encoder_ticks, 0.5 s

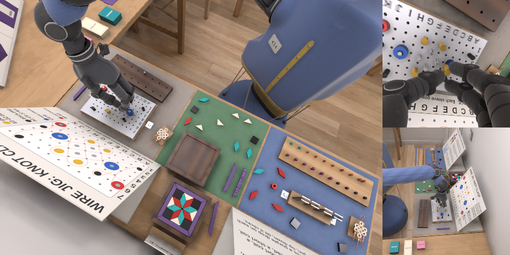R joints 134 26 -125 94 -59 48 22, 785 -77 82, -7 25 -97, -76 62 22, 1, tips 0 -13 176, 15 13 179, -15 8 176. Torso joints 324. Base. Camera 757 255 634, -22 -26 -94, -86 50 6
3578,2338,629,3120,1374,2589,2302,1,0,-13,176,15,13,179,-15,8,176,324,0,0,2048

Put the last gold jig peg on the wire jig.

3548,2304,610,3066,1390,2586,2260,0,0,-10,175,15,7,177,-15,8,176,325,0,0,2048
